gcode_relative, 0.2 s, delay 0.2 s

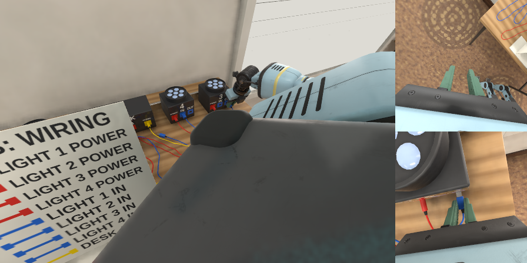R 343 -716 48, 30 -19 -93, -54 -84 0, 14. L 288 570 332, 35 0 -94, -1 -100 0, 30. Base. Head -58 48. Camera 140 -67 565, 36 -57 -74, -85 -53 0

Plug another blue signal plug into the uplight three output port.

T1 G91 G1 X0.0 Y0.0 Z0.0 A0.0 B0.0 C0.0 S0.3
